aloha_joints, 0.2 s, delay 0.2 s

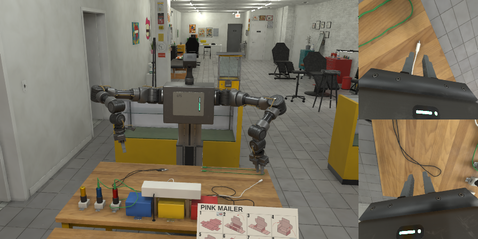R joints 108 63 -114 119 -75 10 35, 419 -386 202, -5 14 -99, 94 34 0, 23. L joints 98 54 -131 106 -71 -2 -83, 395 471 83, -19 17 -97, 67 74 0, 23. Torso joints 840. Base. Camera 2122 126 943, -95 -9 -30, -10 100 0
[1.718, 0.950, -2.281, 1.856, -1.241, -0.041, -1.441, 0.21, 1.889, 1.099, -1.985, 2.079, -1.303, 0.180, 0.617, 0.21, 0.840, 0.000, 0.000, 0.000]

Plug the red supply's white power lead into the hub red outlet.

[1.724, 0.991, -2.303, 1.894, -1.228, -0.109, -1.594, 0.21, 1.889, 1.099, -1.985, 2.078, -1.303, 0.180, 0.616, 0.21, 0.840, 0.000, 0.000, 0.000]
